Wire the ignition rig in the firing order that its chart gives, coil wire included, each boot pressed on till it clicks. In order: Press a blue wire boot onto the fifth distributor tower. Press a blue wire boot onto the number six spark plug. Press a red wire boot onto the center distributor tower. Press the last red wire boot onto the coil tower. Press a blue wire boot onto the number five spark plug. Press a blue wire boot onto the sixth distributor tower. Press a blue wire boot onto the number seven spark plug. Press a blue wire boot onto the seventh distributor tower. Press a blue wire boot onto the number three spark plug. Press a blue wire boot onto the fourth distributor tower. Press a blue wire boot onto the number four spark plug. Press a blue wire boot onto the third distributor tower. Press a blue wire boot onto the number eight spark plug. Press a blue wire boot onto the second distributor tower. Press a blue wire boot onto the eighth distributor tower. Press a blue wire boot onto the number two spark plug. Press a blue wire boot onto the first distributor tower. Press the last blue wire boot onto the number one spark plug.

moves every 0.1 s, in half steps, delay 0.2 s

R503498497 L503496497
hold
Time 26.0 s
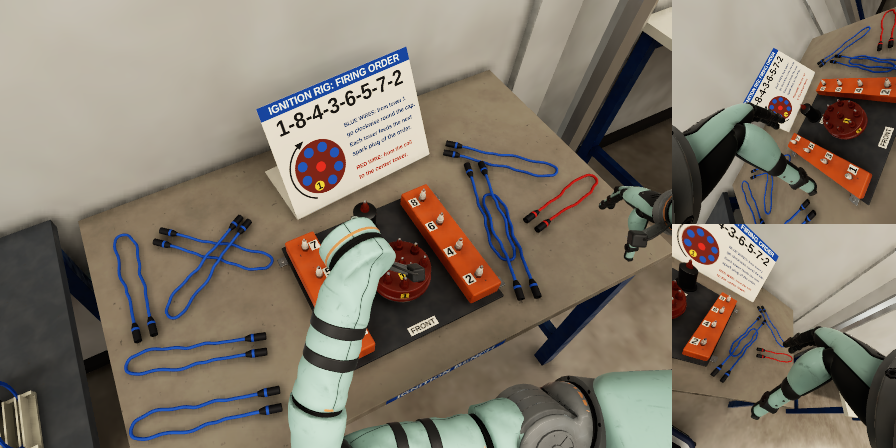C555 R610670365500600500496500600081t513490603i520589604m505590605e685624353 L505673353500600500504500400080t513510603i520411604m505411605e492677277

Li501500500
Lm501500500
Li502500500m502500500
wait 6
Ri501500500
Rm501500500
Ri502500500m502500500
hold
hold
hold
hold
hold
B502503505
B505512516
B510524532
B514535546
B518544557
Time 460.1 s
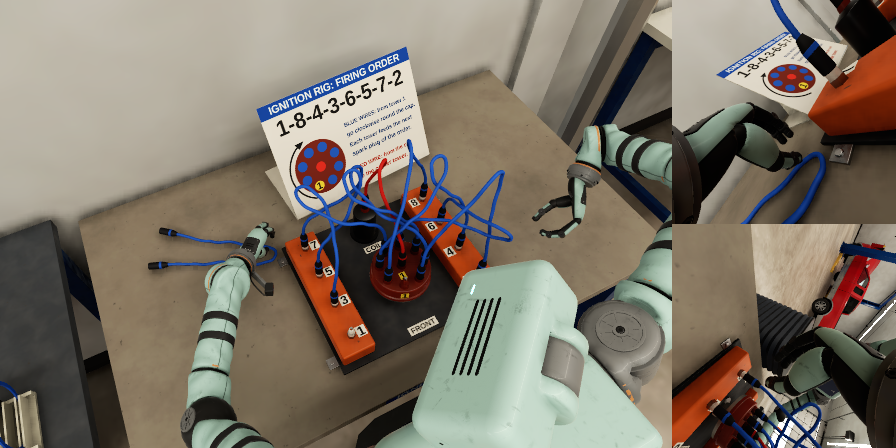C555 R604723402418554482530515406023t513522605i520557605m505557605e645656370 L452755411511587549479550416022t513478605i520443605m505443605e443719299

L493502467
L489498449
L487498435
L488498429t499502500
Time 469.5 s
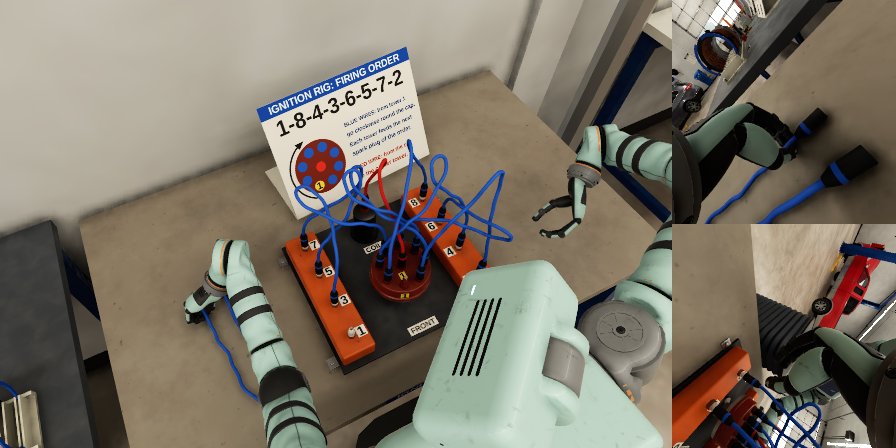C555 R604723402418554483530516406023t513522605i520557605m505557605e645656370 L418760368499600502583500556006t513468602i519449604m505449603e471724313

hold
Lt500496499i500503499
Lt500493498i500505499m499505499
L499496498t501488496i499507498m499507498
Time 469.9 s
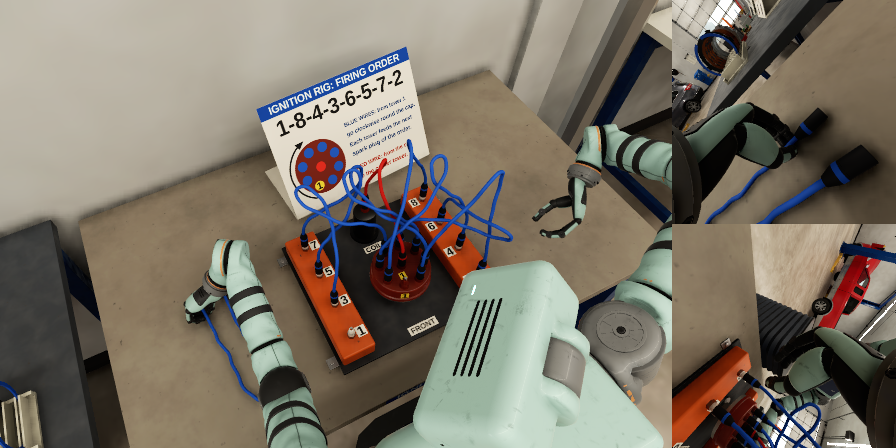C555 R604723402418554483530516406023t513522605i520557605m505557605e645656370 L418760368499600502583500556005t514467603i519450604m506449604e471724313

Li499507498
L500496497t501487495i499508498m500507497
L500490497
L500474497m500507497
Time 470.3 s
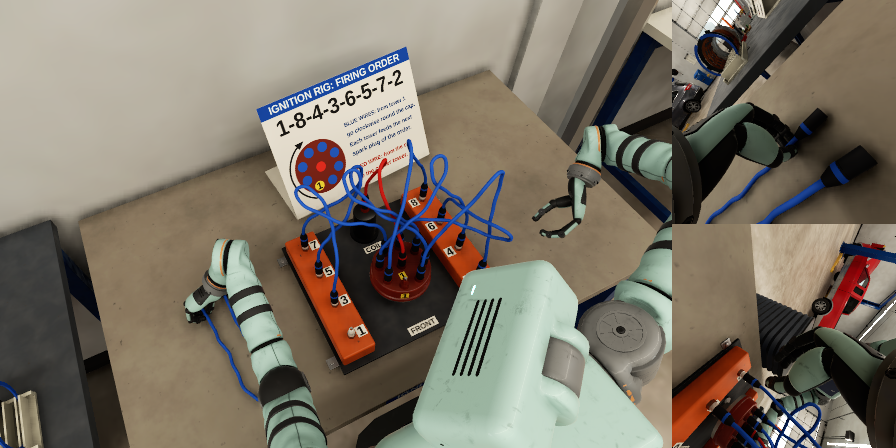C555 R604723402418554482530515406023t513522605i520557605m505557605e645656370 L418760369499600502583500556004t513467603i519451605m505451604e471724313

L499456496501500502500t501486494i499509497m499508497
L498434494502504506500e501496504
L495416494501508510500e498494504
L489404491500510513500t501485494e496490508
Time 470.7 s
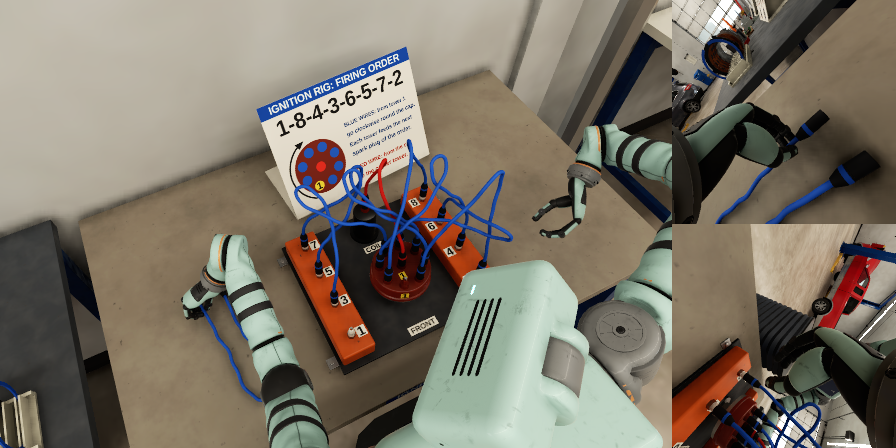C555 R604723402418554482530515406023t513522605i520557605m505557605e645656370 L418748368496600503584502554003t514468603i520451605m505451605e472723314

L487408490502508512500e494490508
L491446492501504507500m500508496e494492505
L496484495500502503500
hold
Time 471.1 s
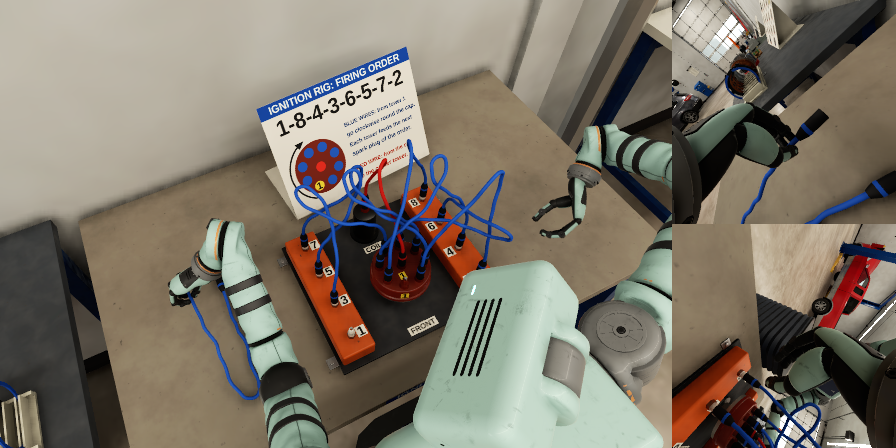C555 R604723402418554482530516406023t513522605i520557605m505557605e645656370 L416734367489599504587507550003t514468603i520451605m505451605e472722315

L499498498i498509497
hold
hold
hold
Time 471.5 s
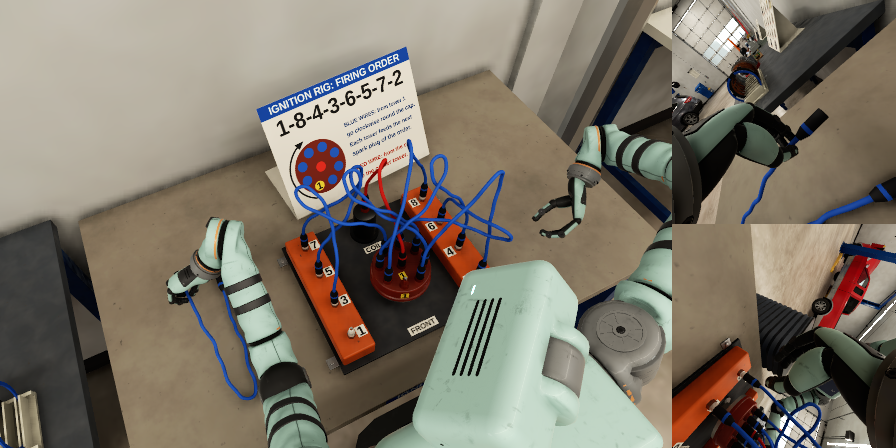C555 R604723402418554482530515406023t513522605i520557605m505557605e645656370 L416734367489599504587508549003t514468603i520451605m505452605e472722315

Lt501484494
L499494496
L491462492500506506500
L480420488500512513500
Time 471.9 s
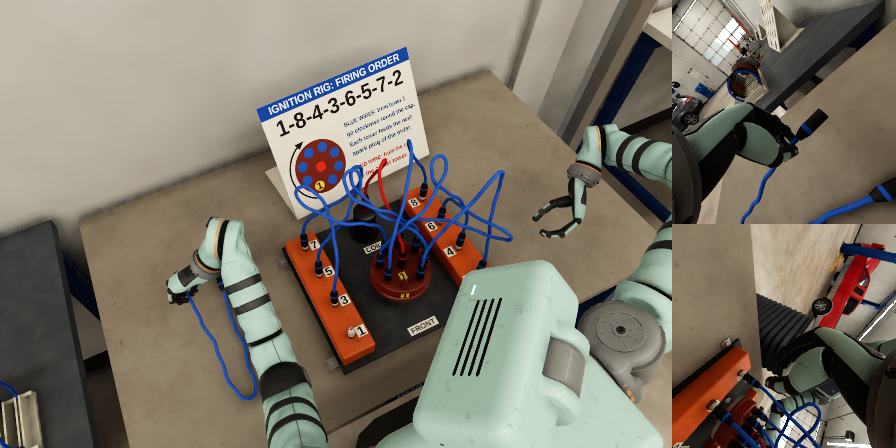C555 R604723402418554483530515406023t513522605i520557605m505557605e645656370 L416733367489599504587508549003t514467603i520451605m505452605e472722315

L472400485501516517500m500508496
L466398481503518519500
L465400480503520519500e450484493
L465400480501522520500i498510496e441480489
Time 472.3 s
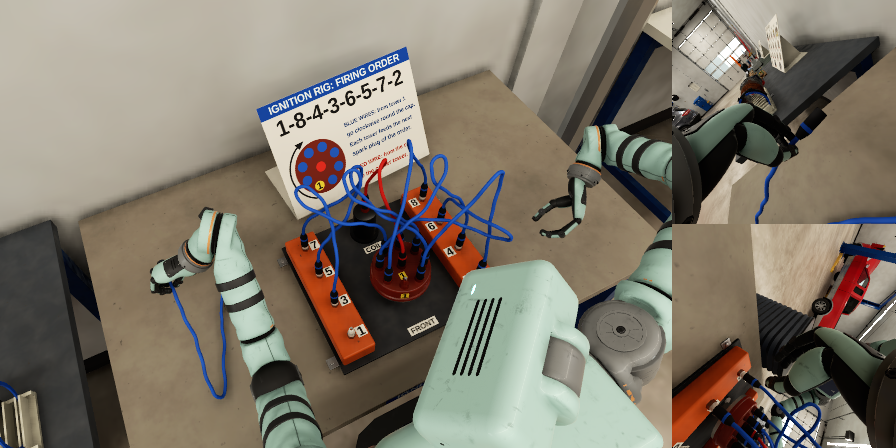C555 R604723402418554482530516406023t513522605i520557605m505557605e645656370 L410714365478597507590517539003t514467604i520451605m505452605e466719315

L466404479501522523500e442480486
L469408479501524523500e442478481
L472412479500528521500
L476416481500530521500
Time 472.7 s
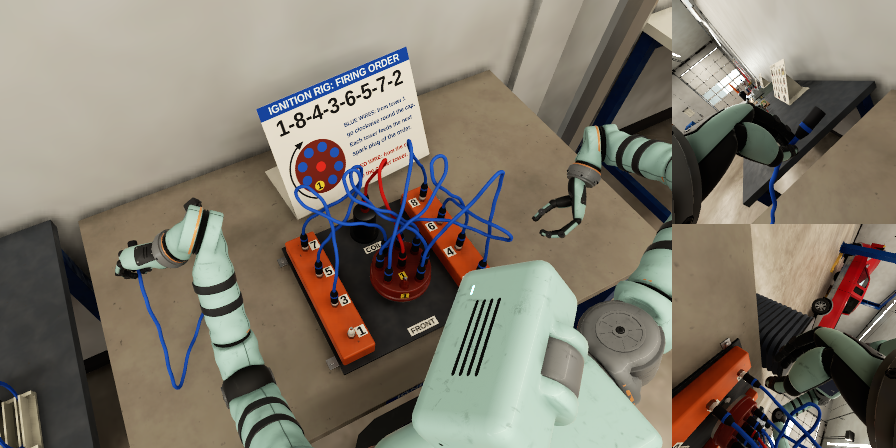C555 R604723402418554482530515406023t513522605i520557605m505557605e645656370 L402693361464593513592532523003t514467604i520451605m506452605e454715312

L483424483500530521500
L487432485498530523500
L494438487497530521500e448480463
L500444487497530521500
